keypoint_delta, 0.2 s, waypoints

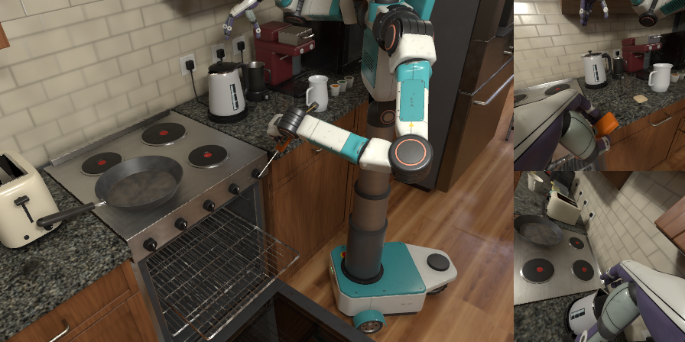R -80 396 1437, 0 100 0, -100 0 -3, 93, tips 15 -10 122, 21 103 119, 4 105 123, -13 105 119, -28 101 98. L 68 640 1125, 32 83 46, 67 15 -73, 22, tips 15 -30 121, 21 -67 123, 4 -67 122, -12 -66 120, -28 -66 108. Camera 1678, -4 57 82, 100 7 0

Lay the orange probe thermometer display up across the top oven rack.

R500500500 L483589481478509497498514475t501473488i500516496m500507498r501506498l500499500
